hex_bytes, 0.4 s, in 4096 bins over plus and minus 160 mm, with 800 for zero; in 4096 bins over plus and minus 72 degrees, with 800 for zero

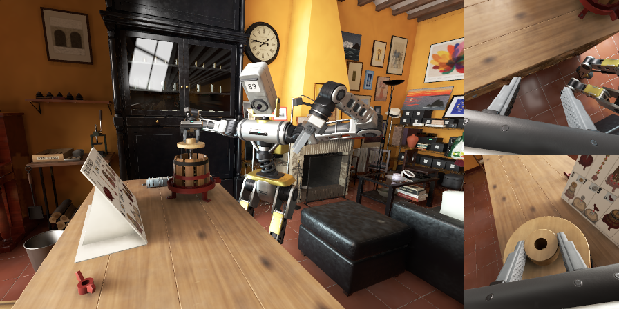R -197 138 1038, 9 57 -82, -99 0 -11, 47. L 224 119 730, -46 88 11, 23 0 97, 62. Base. Camera 425, 0 20 98, 100 -2 0

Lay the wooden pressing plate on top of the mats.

63D7FA93D800800800AA28008008008008008006EF800800800
